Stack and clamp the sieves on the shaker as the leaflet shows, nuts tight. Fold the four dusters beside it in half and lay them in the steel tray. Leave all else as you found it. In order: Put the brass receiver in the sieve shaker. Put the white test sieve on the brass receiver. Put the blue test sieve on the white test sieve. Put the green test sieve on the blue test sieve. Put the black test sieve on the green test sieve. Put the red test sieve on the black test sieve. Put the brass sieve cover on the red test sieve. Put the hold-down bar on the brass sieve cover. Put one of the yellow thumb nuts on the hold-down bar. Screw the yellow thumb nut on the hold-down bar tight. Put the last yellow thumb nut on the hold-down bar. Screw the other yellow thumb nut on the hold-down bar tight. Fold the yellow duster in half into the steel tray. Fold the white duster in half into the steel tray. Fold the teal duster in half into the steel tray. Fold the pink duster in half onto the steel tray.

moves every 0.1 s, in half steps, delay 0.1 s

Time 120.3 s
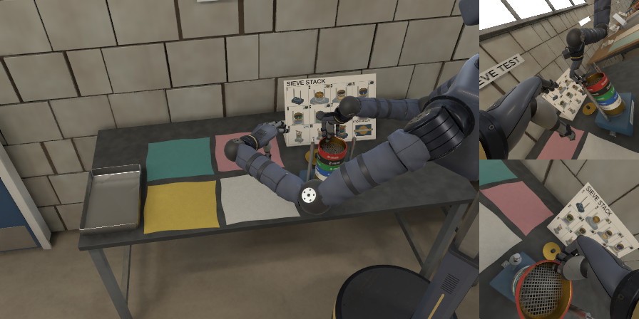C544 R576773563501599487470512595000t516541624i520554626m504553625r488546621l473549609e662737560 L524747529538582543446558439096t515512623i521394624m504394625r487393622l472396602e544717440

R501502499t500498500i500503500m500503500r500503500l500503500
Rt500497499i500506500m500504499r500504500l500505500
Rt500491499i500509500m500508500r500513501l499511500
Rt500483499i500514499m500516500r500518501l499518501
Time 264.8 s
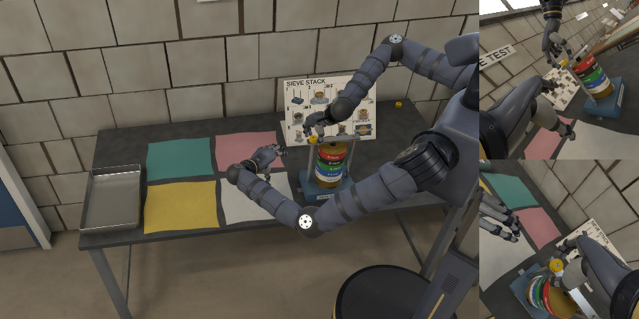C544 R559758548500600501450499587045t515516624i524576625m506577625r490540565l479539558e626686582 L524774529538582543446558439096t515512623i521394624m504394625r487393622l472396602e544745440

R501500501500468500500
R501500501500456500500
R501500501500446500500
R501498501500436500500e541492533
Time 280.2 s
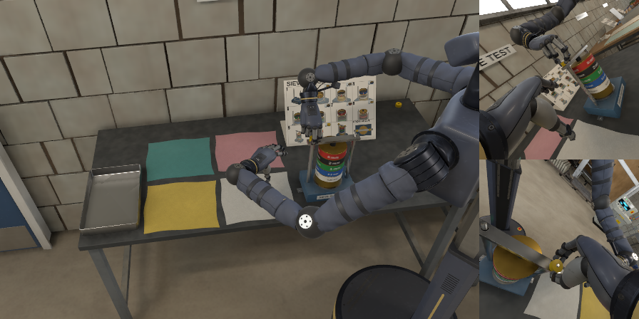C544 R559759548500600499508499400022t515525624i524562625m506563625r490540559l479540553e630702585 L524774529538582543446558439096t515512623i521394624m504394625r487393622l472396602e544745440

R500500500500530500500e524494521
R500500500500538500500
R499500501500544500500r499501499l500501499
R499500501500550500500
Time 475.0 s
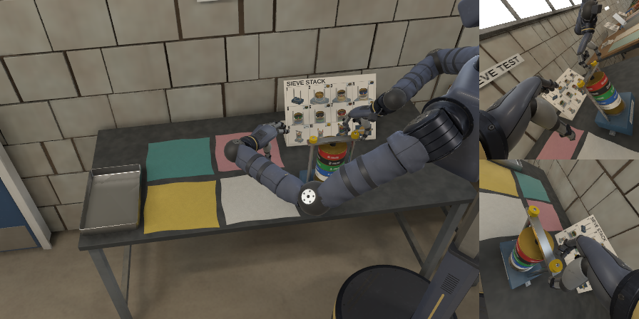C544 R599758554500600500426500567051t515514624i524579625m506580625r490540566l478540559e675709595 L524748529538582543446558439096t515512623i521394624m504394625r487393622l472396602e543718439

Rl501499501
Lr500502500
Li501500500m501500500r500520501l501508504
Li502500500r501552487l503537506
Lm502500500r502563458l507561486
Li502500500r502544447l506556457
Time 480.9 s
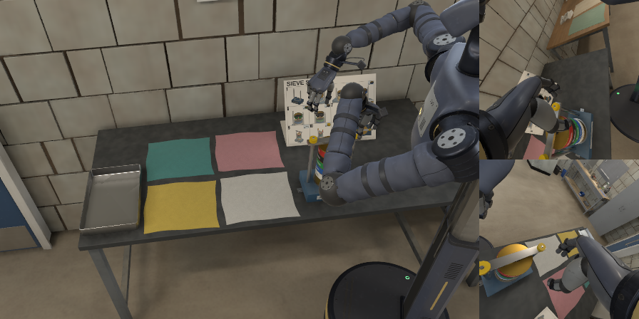C544 R560736563500600499432499427059t515510624i524584625m506585625r490540566l479539560e644673617 L596737529501600501431501427059t515491624i524416626m506416625r490460566l478461560e560719442

B511501579
R501500499 B510501577
B509501573
B509501568
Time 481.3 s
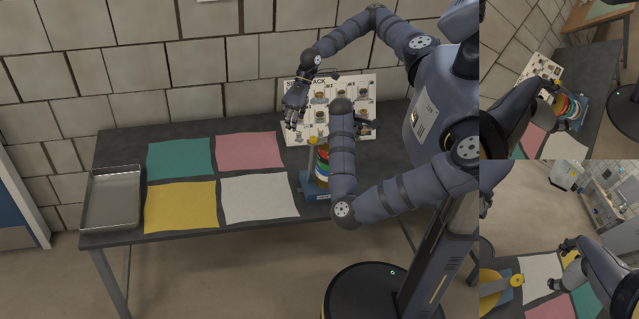C544 R537736539500600499451499413059t515510624i524584625m506585625r490540566l479539560e607673612 L581737515501600501450501413059t515491624i524416626m506416625r490460566l478461560e566719422

B509501562
B508501556
B506500549
B505500541
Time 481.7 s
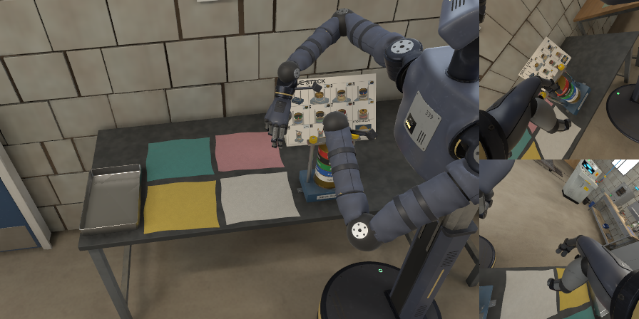C544 R525736519500600499467499406059t515510624i524584625m506585625r490540566l479539560e580673603 L572737502501600501466501406059t515491624i524416626m506416625r490460566l478461560e574719408

R503498503 B505500532
B504500524
B502500515
R503500503 L501500501
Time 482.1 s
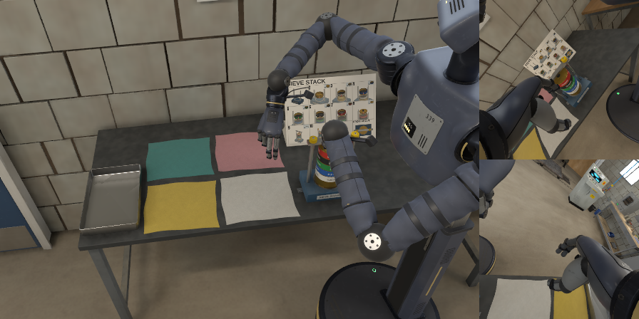C544 R520736509500600499474499403059t515510624i524584625m506585625r490540566l479539560e569673597 L569736496501600501474501403059t515491624i524416626m506416625r490460566l478461560e578719403

L503500503 B503500501
B508500500
B515500499
L495500497500500500500 B521500499
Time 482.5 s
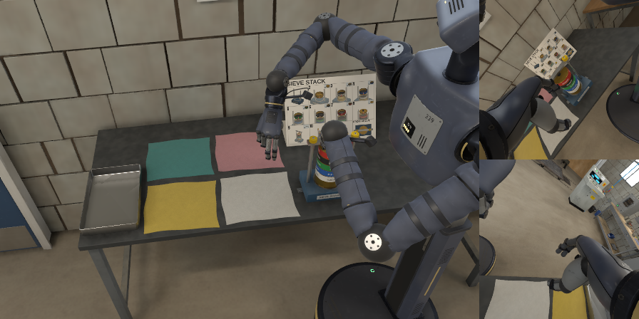C544 R518736509500600498475498403059t515510624i524584625m506585625r490540566l479539560e566673596 L567736496500600501474501403059t515491624i524416626m506416625r490460566l478461560e574719402

B527500500
B533500500
B539500500
B544500500
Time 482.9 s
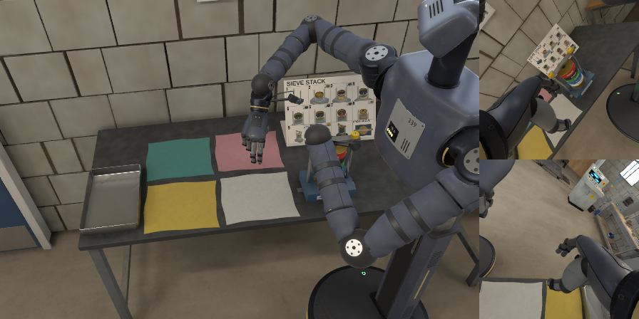C544 R504736504500600498475499403059t515510624i524584625m506585625r490540566l479539560e552673592 L552736491500600501474501403059t515491624i524416626m506416625r490460566l478461560e561719398

B548500500
B552500500
B557500500
B561500500
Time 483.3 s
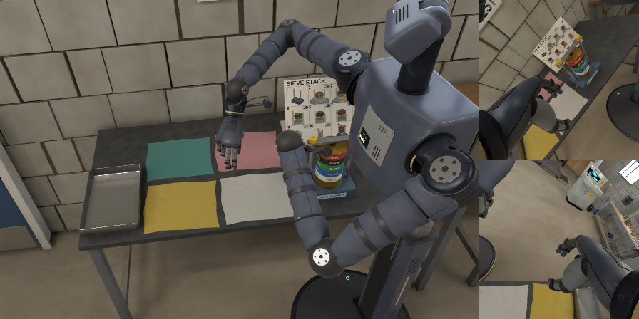C544 R482736498500600498475499403059t515510624i524584625m506585625r490540566l479539560e530673586 L530736485500600501474501403059t515491624i524416626m506416625r490460566l478461560e539719391

B564500501
B566500501
B568500501
B570500500
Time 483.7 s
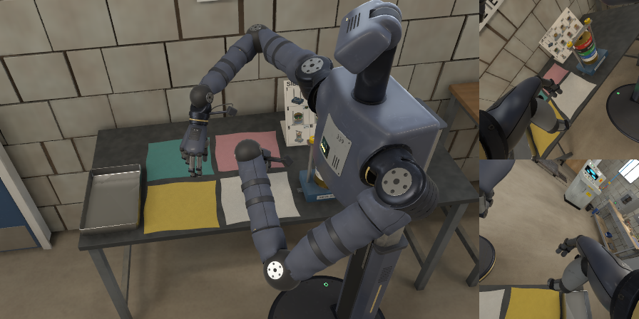C544 R453736489500600498475499403059t515510624i524584625m506585625r490540566l479539560e502673577 L502736476500600501474501403059t515491624i524416626m506416625r490460566l478461560e511719382

B571500500
B572500500
B572500501
B572500501
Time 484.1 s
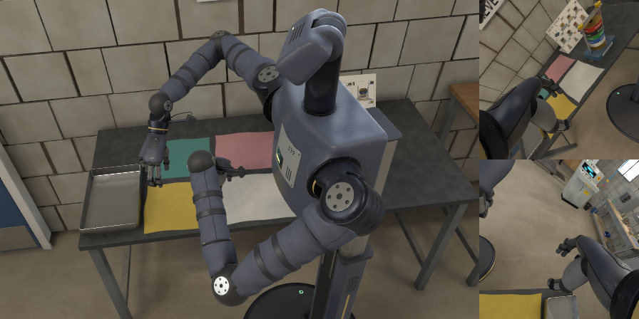C544 R423736479500600498475499403059t515510624i524584625m506585625r490540566l479539560e471673568 L471736467500600501474501403059t515491624i524416626m506416625r490460566l478461560e480719373

L500500500 B570500501
B569500500
B567500500
B564500500
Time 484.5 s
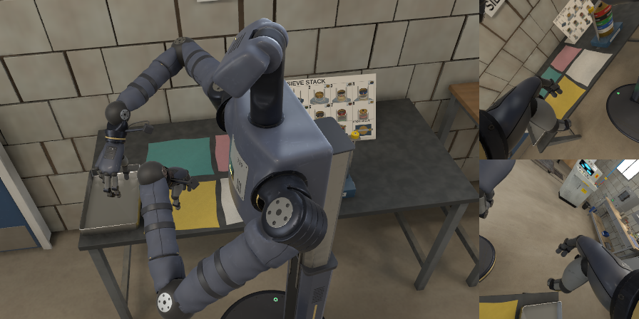C544 R393736470500600499475499403059t515510624i524584625m506585625r490540566l479539560e442673558 L442736457500600501474501403059t515491624i524416626m506416625r490460566l478461560e451719364

B561500500
B557500500
B553500501
B549500501
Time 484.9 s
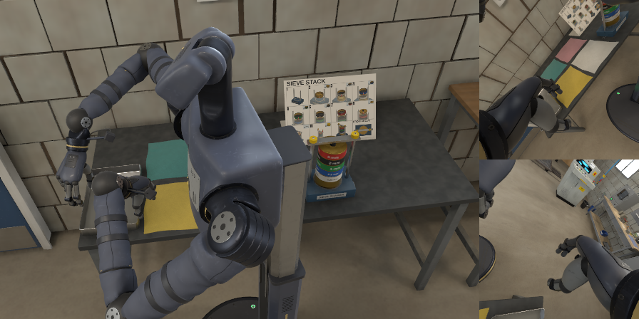C544 R369736462500600499475499403059t515510624i524584625m506585625r490540566l479539560e417673551 L417736450501600501475501403059t515491624i524416626m506416625r490460566l478461560e426719356

B544500500
B539500500
B534500500
B528500500
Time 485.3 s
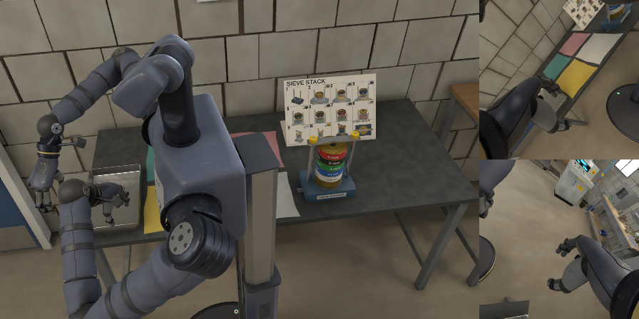C544 R351736457500600499475499403059t515510624i524584625m506585625r490540566l479539560e400673546 L400736445501600501475501403059t515491624i524416626m506416625r490460566l478461560e410719351

B522500500
B516500500
B510500500
hold
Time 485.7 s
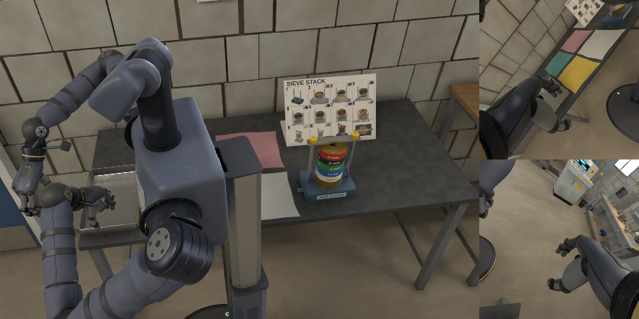C544 R344736455500600499475499403059t515510624i524584625m506585625r490540566l479539560e393673543 L393737442501600501475501403059t515491624i524416626m506416625r490460566l478461560e402719349

B501500496
B501500488
B503500479
B504500471
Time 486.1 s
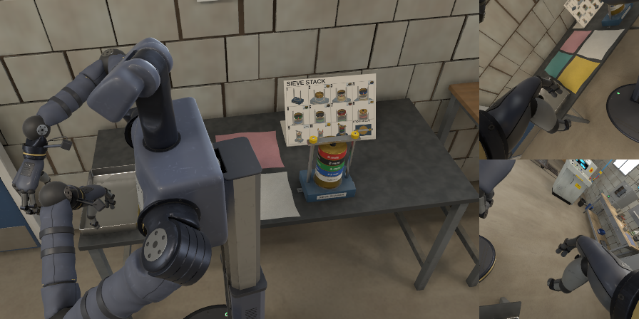C544 R345736459500600499472499404059t515510624i524584625m506585625r490540566l479539560e396673545 L393736444500600501471501404059t515491624i524416626m506416625r490460566l478461560e399719351

B506500463
B507500455
R500500503 L501500501 B508500449
B508500443
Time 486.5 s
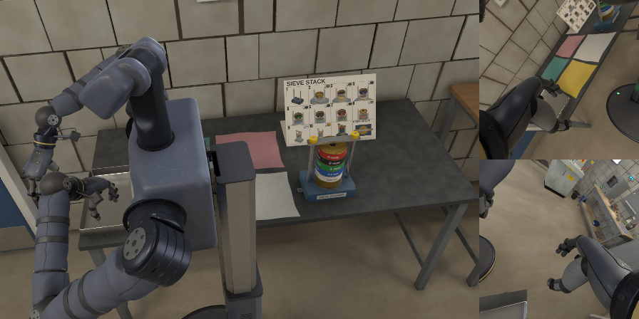C544 R347736471500600499461499408059t515510624i524584625m506585625r490540566l479539560e406673551 L393736452501600501461501408059t515491624i524416626m506416625r490460566l478461560e391719357

B509500437
R503500500 B510500431
R501500501 B511499427
B511499424
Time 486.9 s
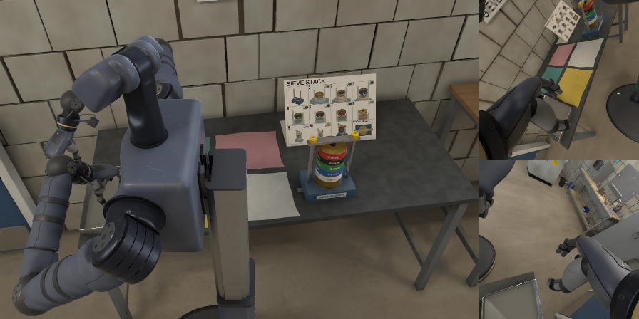C544 R357736496500600499441499419059t515510624i524584625m506585625r490540566l479539560e434673561 L397736467501600501441501419059t515491624i524416626m506416625r490460566l478461560e372719376

B512499422
B512499420
B512499418
B512499419
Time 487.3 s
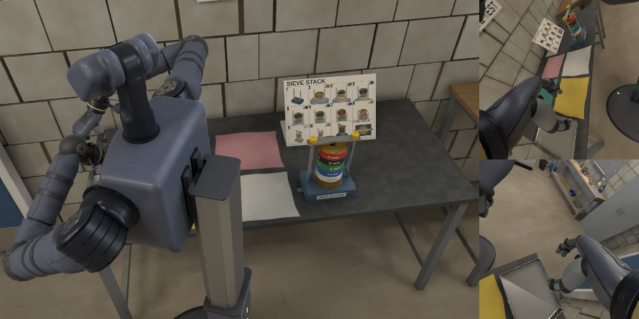C544 R373736520499600499423499436059t515510624i524584625m506585625r490540566l479539560e464673563 L405736481501600501423501436059t515491624i524416626m506416625r490460566l478461560e358719399

B512499420
B512499422
B511499425
B510499429
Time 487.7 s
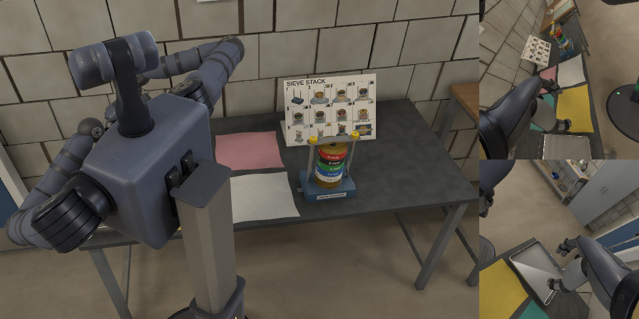C544 R391736536499600499412499453059t515510624i524584625m506585625r490540566l479539560e486673560 L414736492501600500411501454059t515491624i524416626m506416625r490460566l478461560e352719419

B510499434
B509499439
B508500445
B507500452
